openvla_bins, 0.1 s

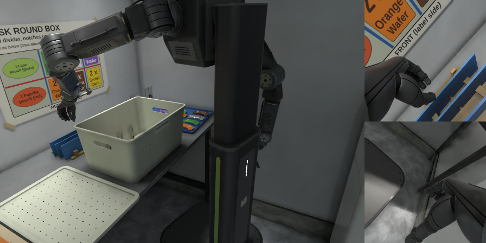R 352 226 1294, 18 95 26, -70 -6 71, 81, tips 13 -10 103, 18 89 104, 3 90 105, -11 90 102, -24 88 86. L -521 -14 1166, 5 91 41, 78 23 -59, 16, tips 13 -25 105, 18 -53 105, 3 -53 105, -11 -54 102, -23 -55 92. Base. Camera 1317, -3 -91 -41

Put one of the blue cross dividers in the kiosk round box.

128 128 128 128 128 128 255 128 128 128 128 128 128 128 128 128 128 128 128 128 128 128 128 129 128 128 128 128 50 128 128 128 128 128 128 128 128 128 128 128 128 128 128 128 128 128 128
